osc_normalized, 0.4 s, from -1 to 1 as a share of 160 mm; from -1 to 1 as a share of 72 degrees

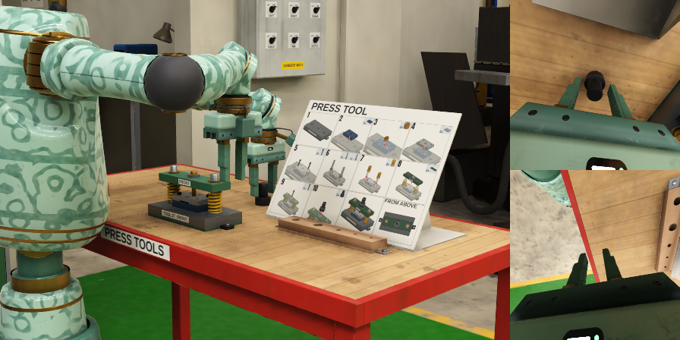R 380 -248 158, -2 0 -100, 87 50 -2, 29. L 540 163 38, 0 0 -100, -86 -51 0, 50. Base. Camera 87 -1723 439, 22 96 -18, 97 -22 0

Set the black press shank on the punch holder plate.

[0.000, 0.000, 0.000, 0.000, 0.000, 0.000, 0.48, 0.001, 0.000, 0.001, 0.000, 0.000, 0.000, 1.00, 0.000, 0.000, 0.000]
